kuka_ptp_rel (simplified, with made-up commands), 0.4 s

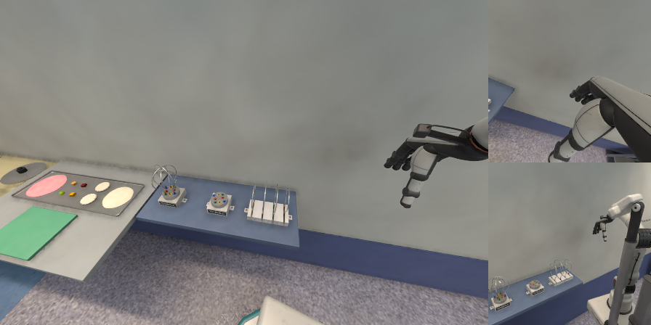R joints 19 -17 106 -4 67 -42, 518 -91 342, 0 0 -100, 100 0 0, 136, tips 21 -16 175, 30 148 177, 6 149 178, -18 150 173, -40 147 146. Torso joints 474. Base. Camera 21 191 691, 71 31 -63, 40 -92 0

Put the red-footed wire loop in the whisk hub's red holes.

PTP_REL {A1 0.09, A2 -0.09, A3 0.05, A4 0.06, A5 0.05, A6 -0.12}
SET_base({forward 28.6, left 23.4, turn_left 0.00})
